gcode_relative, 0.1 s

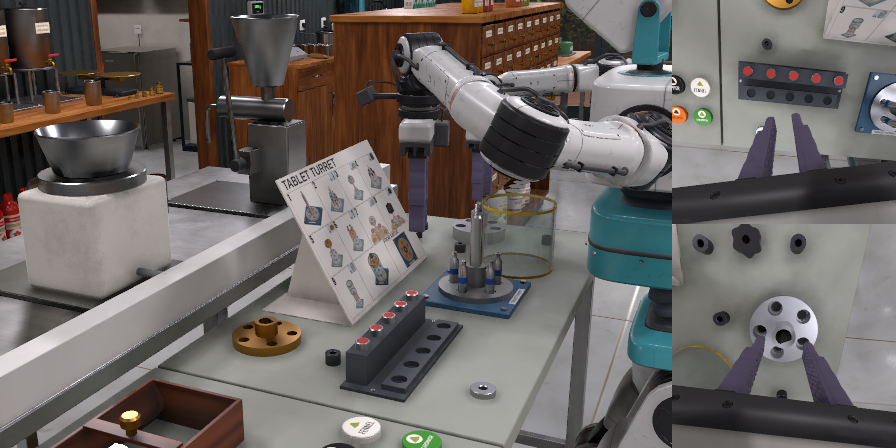R 463 -380 113, 0 0 -100, -4 -100 0, 54. L 359 325 249, 0 0 -100, 26 -96 0, 23. Base. Camera -76 1468 614, 43 -85 -29, -89 -45 -2

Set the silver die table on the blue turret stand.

T1 G91 G1 X0.8 Y0.1 Z-6.1
